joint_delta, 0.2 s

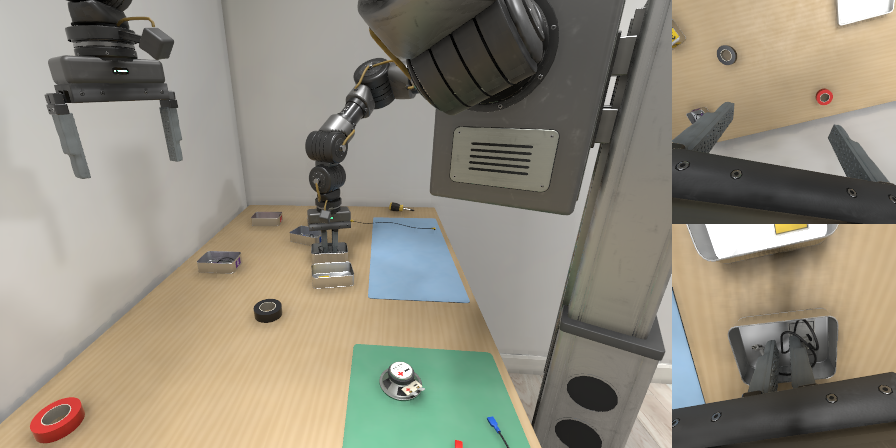R joints 89 -1 -128 88 -52 0 -134, 482 -44 18, 0 0 -100, 72 70 0, 14. L joints -29 135 27 113 -64 31 142, 448 427 354, 0 0 -100, 0 100 0, 110. Torso joints 786. Base. Camera -38 641 433, 55 -75 -36, -81 -58 -3

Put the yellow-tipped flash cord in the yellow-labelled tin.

R513509526519471501588500 L500500500501500500501500 B500500500
